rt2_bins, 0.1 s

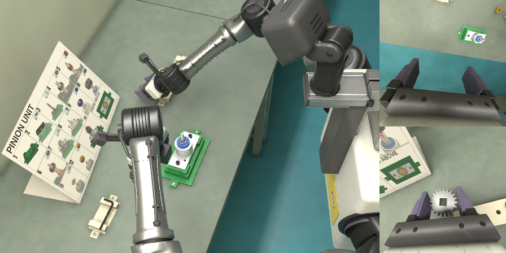R 610 -472 70, 69 -32 -65, -43 -90 0, 54. L 491 6 399, 4 -8 -100, -29 -96 6, 94. Base. Camera 319 497 1285, 9 -55 -83, -100 -6 -6

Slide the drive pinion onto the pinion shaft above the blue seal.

0 120 141 136 128 128 132 137 128 128 128 128 128 128 0 128 128 128
